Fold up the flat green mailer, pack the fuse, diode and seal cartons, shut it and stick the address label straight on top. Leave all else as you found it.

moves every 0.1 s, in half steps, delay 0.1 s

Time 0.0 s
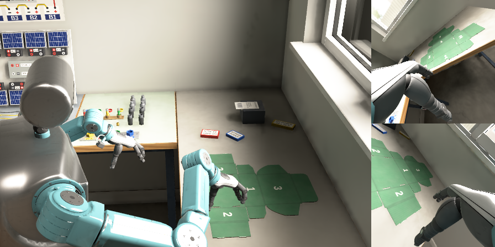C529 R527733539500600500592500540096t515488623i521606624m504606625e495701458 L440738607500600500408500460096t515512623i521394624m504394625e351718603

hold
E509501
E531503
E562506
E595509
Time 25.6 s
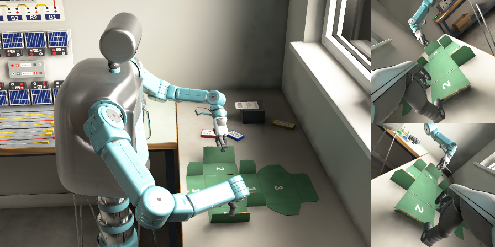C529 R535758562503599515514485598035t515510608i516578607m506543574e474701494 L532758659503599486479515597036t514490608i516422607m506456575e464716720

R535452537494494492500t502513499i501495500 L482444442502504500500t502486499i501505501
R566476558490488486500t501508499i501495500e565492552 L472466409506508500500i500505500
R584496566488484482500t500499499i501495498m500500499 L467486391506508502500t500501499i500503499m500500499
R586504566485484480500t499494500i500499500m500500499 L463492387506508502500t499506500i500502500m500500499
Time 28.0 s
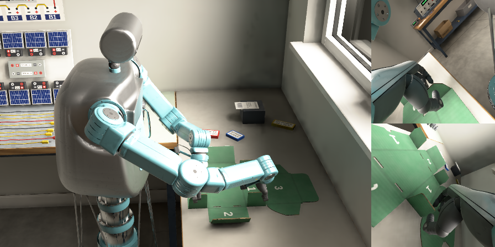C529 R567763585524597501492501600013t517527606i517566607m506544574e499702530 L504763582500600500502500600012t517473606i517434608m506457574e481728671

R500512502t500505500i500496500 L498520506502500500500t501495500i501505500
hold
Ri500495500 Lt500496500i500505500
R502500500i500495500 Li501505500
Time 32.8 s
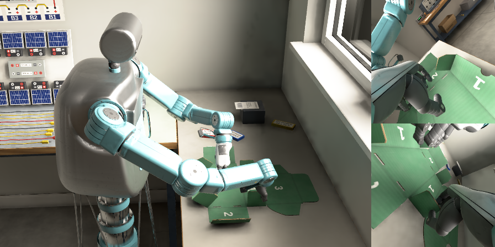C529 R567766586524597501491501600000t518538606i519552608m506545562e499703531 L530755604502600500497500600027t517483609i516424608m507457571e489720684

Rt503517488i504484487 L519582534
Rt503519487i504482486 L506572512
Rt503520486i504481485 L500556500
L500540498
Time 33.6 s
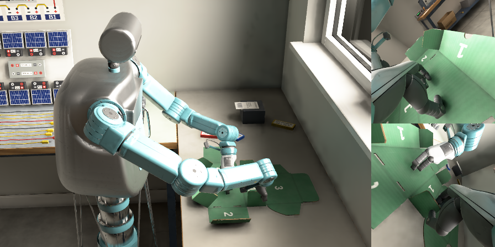C529 R567766586524597501491501600000t518538606i519552608m506545562e499703532 L534775613501600500496500600030t517484607i516421607m507457574e485724685

Rt503520486i504481485 Lt498501500
hold
R498498498 Lt498502501
R494492496 Li500500501
R488488496500500504500
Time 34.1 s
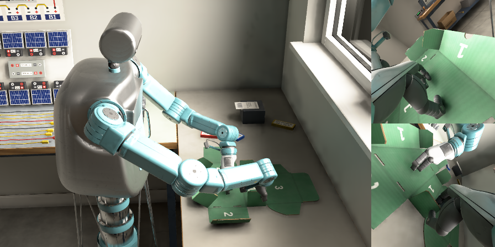C529 R567766586524597501491501600000t518538607i519552608m506545562e499703531 L534775613501600500496500600030t517484607i516422607m507457574e485724685

R482484498500502508500 L498518502t498502501
R476480499498500518500e504482488
R468478501499500528500
R462480503501502534500
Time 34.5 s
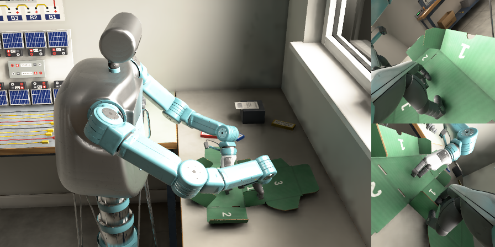C529 R562762585516599500492501600000t518538607i519552609m506545562e499701528 L534775612501600500496500600030t516484607i516422607m507457574e485724685

R456484503501504536500 Lt497502501i499499501
R452490503499506538500i505481483
R450498503499506532500
R452508503500506504500
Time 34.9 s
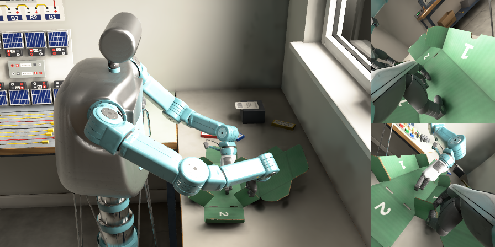C529 R552759584491600499496500600000t518538606i519552609m506545562e500699528 L534775612501600500496500600030t517485607i516422607m507457574e485724685

R454514501499504476500
R456520499501504460500 Lt496501500
R460526501503502454500t502519488 Li499498501
R466528499503500454500e446516437
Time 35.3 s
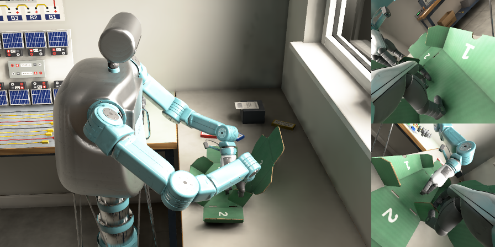C529 R544760584510599500501500600000t519538606i519551608m506545562e492702515 L534775612501600500496500600030t516485607i516422608m507457574e485724685

R474526499501500456500 L500512504
R484522498501500466500 L496486504
R492518498501498478500 L494452504t500502501
L494408500t502500500
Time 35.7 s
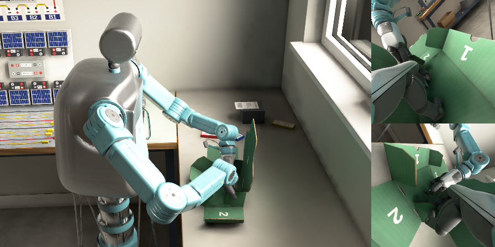C529 R540762585538592501500499600000t519537606i519551607m506545562e482705505 L533773613500600500496500600032t513485607i516420608m507457574e485724686

R502512498500500496500 L482388500498500502500i500501499
L454400507488500508500t502499500
L422424514478498513500
L397454521468498519500
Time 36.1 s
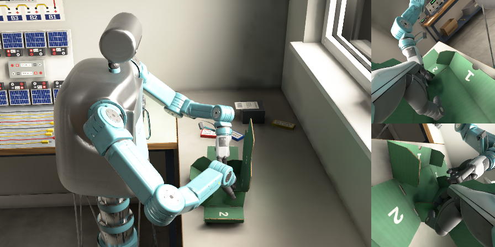C529 R540762585541591501500499600000t519537606i519551607m506545562e481706504 L528753613498600496496503600031t515485607i516421608m507457574e486720692

L385476525465498521500
L387498531465496521500
L405516537470496519500
L447538539482500512500
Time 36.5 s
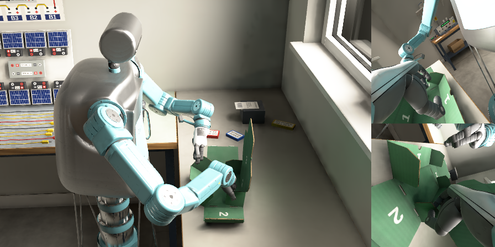C529 R540762585541591501500499600000t519537606i519551607m506545562e481706504 L502747619485594470491529595031t515485608i516421608m507457574e468725706

L487548534
L505532520
hold
L502502500
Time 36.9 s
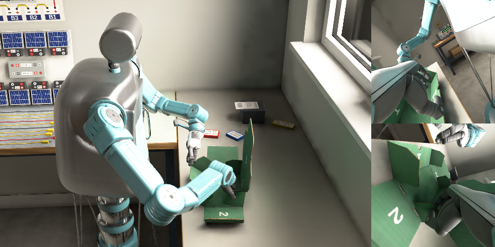C529 R540762585541591501500499600000t519537606i519551607m506545562e481706504 L498753624482592465490533594031t515485608i516421608m507457574e457725713

hold
Rt500520488
hold
hold
L502502498
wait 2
R502512498500502502500 L506502502
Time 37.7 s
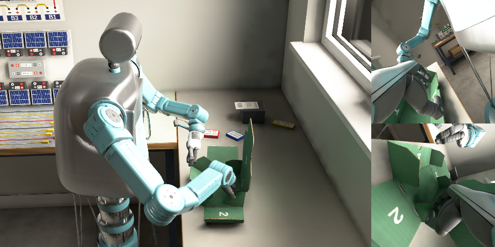C529 R540762585541591501500499600000t519537606i519551607m506545562e481706504 L498754624481592466490533594031t515485608i516421608m507457574e457725713

R494518496500510504500 L520512511500508500500
R484522496500518508500 L539520521500518502500
R488520496500514506500 L556506514500514508500
L568486502500506514500
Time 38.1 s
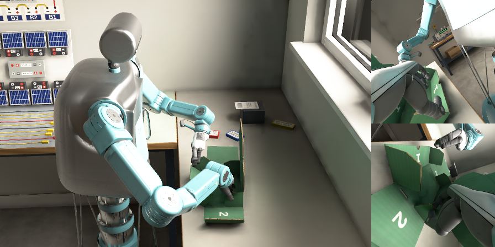C529 R538764584538592499508498600000t518537606i519551608m506545562e479707504 L503756627477592467497533594031t516485608i516421608m507457574e461725711

L562486496500500514500
L552496497500500514500t498500499
L548502497500500514500
L548506497500500512500
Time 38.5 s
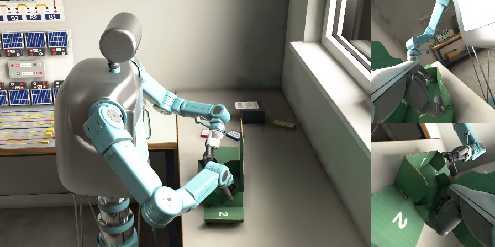C529 R538764584538592498509498600000t518537606i519551608m506545562e479708504 L515753626467589467494532594030t518484607i516421608m507457574e473724705

L546510497502500508500t497500500
L544514499
L540518499
L532520499t497501500
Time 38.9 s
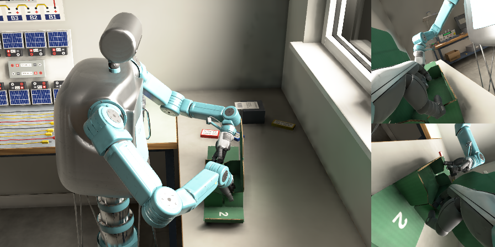C529 R538764584538592498509498600000t518537606i519551608m506545562e479708504 L525755626463587468492531595030t517484607i516421608m507457574e481722698

L526518499
L520520497
L514518498498500500500
L512516498
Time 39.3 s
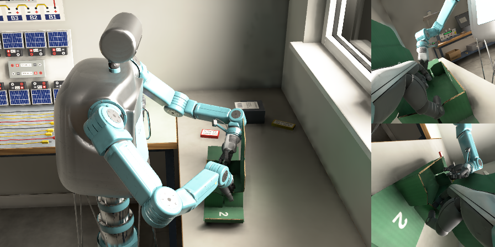C529 R538764584538592498509498600000t518537606i519551608m506545562e479708504 L530757626463587468493531595030t515484607i516421608m507457574e485720694

L510516500
L506516500t500502500
L500516500
L498518500t500502500
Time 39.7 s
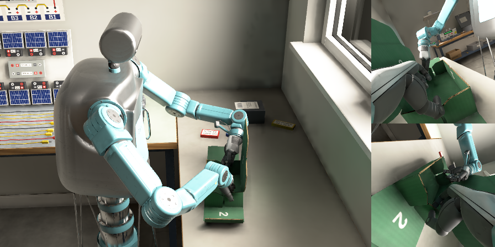C529 R538764584538592498509498600000t518537606i519551608m506545562e479708504 L532759625464588468493531595030t515484607i516421608m507457574e487719691

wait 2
L496516500
hold
Rt501516491i504485489
R496512496t500506498i501494497 L498518500
R496510496t500499500i500501500 L498522500498502502500
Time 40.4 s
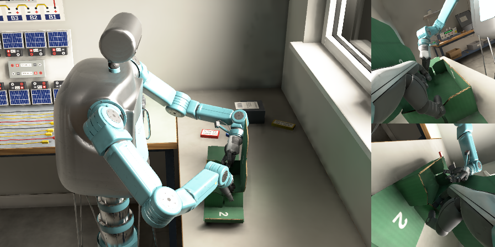C529 R538764584538592498509498600000t518537606i519551608m506545562e479708504 L533759625464588469492531595030t517484607i516421608m507457574e487719691

R498508498 L498522500t497502500
R500502498t501497500i500502500
R502490500t501497500i500502500
R502478500t500493502i499507500m500499502 Lt495502500
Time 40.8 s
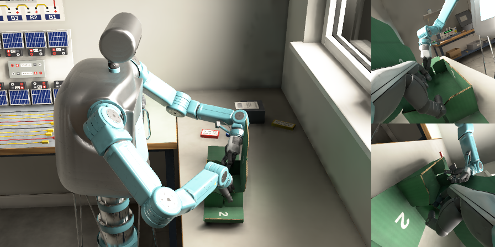C529 R537764584538593498509499600000t518536606i519554608m506545562e479708503 L533759625464588469492530595030t518484607i516421608m507457574e488719691

R502462500t499490501i498514499m500498506
R502448500i498512500m500498507 Lt494502500
R504442500t500497499i499507500m500499507 Lt494502499
R504446500t500500499m500500506 Lt493502499
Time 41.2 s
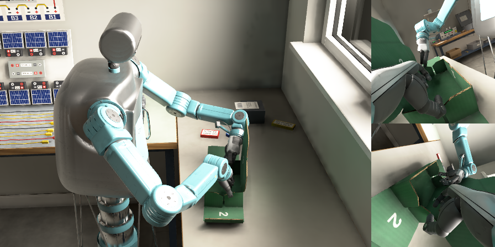C529 R537755584538593498509498600013t517526607i517566608m506543568e480705502 L533759625464588469492530595031t518485607i516421608m507457574e488719691

R502466500
Rm500500503 Lt493502499
hold
Lt493502499
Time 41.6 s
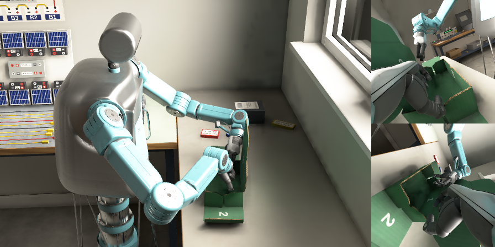C529 R537749584538593498509498600013t517527606i517567608m506543574e481702501 L533759625464588469492530595031t517485607i516421608m507457574e488719691

hold
hold
R504504502 Lt492502499
hold
hold
R504502500
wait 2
Rt500499501i500501502 Lt492501498
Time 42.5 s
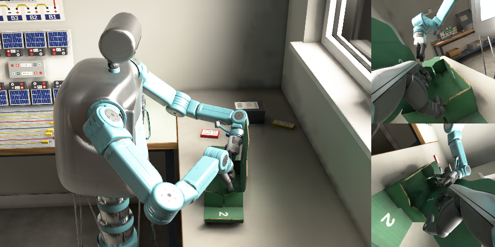C529 R537749584538593498509498600013t517527606i517567608m506543574e481702501 L533759625464588470492530595031t516485607i516421608m507457574e488719691

Rt501494509i498509511
Rt501480517i497523517
Rt501471516i498531513
Rt499470509i500526506
Rt498478501
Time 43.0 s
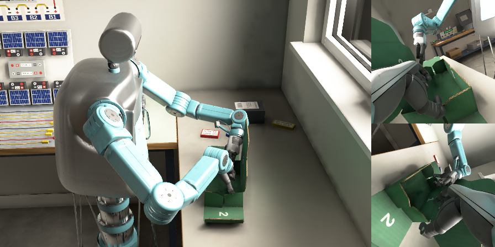C529 R537749584538593498509498600049t518505624i514594625m506543574e481702501 L533759625464588470492529595031t516485607i516421608m507457574e488719691

Rt497488499i501508499
hold
Rt499498499
hold
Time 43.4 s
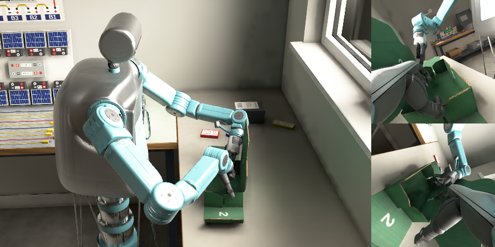C529 R537749584538593498509498600071t516489623i515606624m506543574e481702501 L533759625464588470492529595031t516485607i516421608m507457574e488719691

hold
hold
hold
Lt492502499
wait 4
Lt492501498
hold
hold
R499502480504500504500t500509502i500492502 Lt492501498
R497504460508502508500t500511502i500490502
R495506448512502512500i500491501
R493506446512502512500t500506500i500494500
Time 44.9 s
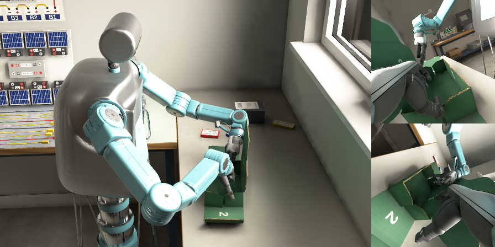C529 R537749581536593500509497600066t516491624i515602625m506543574e478701498 L533759625464588470492529595030t515484607i516421608m507457574e488719691

R493504446512504512500t500504500i500495500
R493504446512504512500t499504500i499494500
R495502446514502512500t499505500i499494500
R495502446514502512500t500505500i500495500 Lt494502499
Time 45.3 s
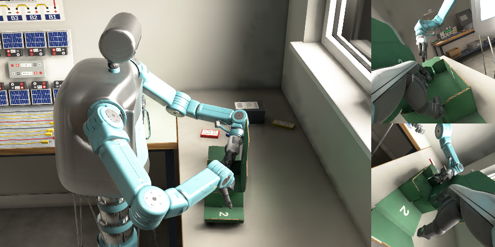C529 R534750569527596509513487598052t516501624i515592625m506543574e471698490 L533759625464588470492529595030t515484607i516421608m507457574e488719691

R493504446512502512500t500504500i500495500
R493504446512502510500t500504500i500495500
R493502446512502510500t500504500i500495500
R493502446512502512500t500504500i500495500e478486485
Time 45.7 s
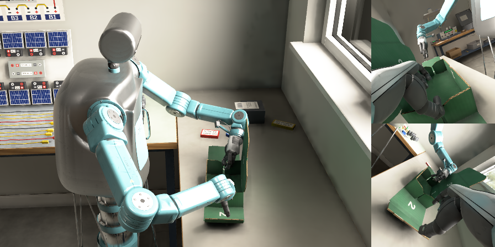C529 R532750557520596518515478596044t515506625i515585625m506543574e464695485 L533759625464588470492529595030t515484607i516421608m507457574e488719691

R495502446512504512500t500504500i500495500 Lt495502499
R495504448514504512500t500504500i500495500
R493510450516504510500t500504500i500495500
R493518456518506508500t500504500i500495500
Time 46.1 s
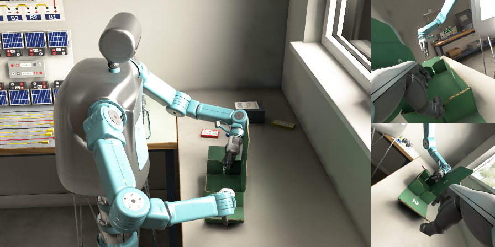C529 R529750546513595528520470593036t515510624i515579625m506543574e459693483 L533759625464588470492529595030t515484607i516421608m507457574e488719691

R495530472518510504500t500504500i500495500 Lt495502499
R498542488518512500500t500504500i500495500
R498548502518514498500t500504500i500495500
R500548508518514496500t500504500i500495500 Lt496502499
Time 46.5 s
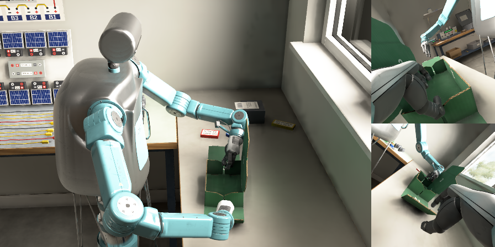C529 R528756540513591540526458587029t515515624i515573625m506543574e455697483 L533759625464588470492529595031t515485607i516421608m507457574e488719691

R502546514518510494500t500505500i500495500
R503540520518506494500t500505500i500495500
R505526530516502494500t500505500i500495500e491550532
R505512538514502496500t500505500i500495500e491546530
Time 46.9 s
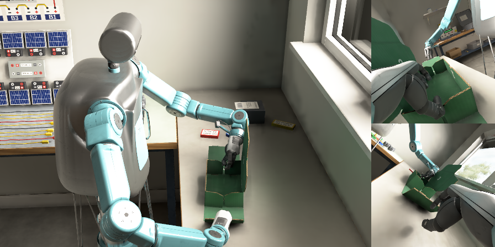C529 R528764542520585549531447579022t515519625i515569625m506543574e452706487 L533759625464588470492529595031t515485607i516421608m507457574e488719691

R505498540512500496500t500505500i500495500e495530520
R507488538510500496500t500505500i500495500
R507492536508500498500t500505500i501495500 Lt496502499
R505504536508500498500t500505500i501495500
